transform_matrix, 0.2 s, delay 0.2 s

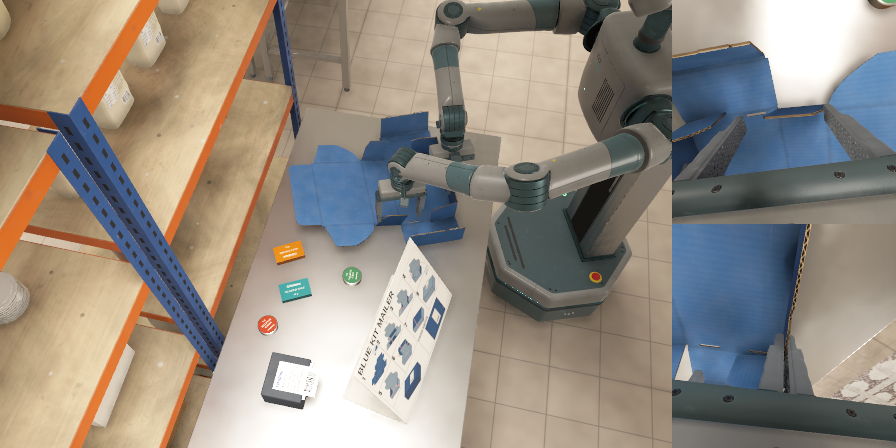R 553 101 53, -2 31 -95, -100 -4 1, 3. L 734 183 73, 1 0 -100, 100 3 1, 111. Base. Camera 959 1126 1626, -2 -52 -86, -99 11 -5
right matrix: 0.034 -0.999 -0.018 0.553 -0.951 -0.038 0.307 0.101 -0.308 0.007 -0.951 0.053; gripper: 0.003
left matrix: -0.027 1.000 0.013 0.734 1.000 0.027 0.002 0.183 0.001 0.014 -1.000 0.073; gripper: 0.111
base: 0.000 0.000 0.000

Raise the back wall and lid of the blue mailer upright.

right matrix: 0.020 -1.000 -0.010 0.557 -0.952 -0.022 0.306 0.101 -0.306 0.004 -0.952 0.052; gripper: 0.000
left matrix: -0.027 1.000 -0.008 0.673 1.000 0.027 0.001 0.181 0.001 -0.008 -1.000 0.101; gripper: 0.110
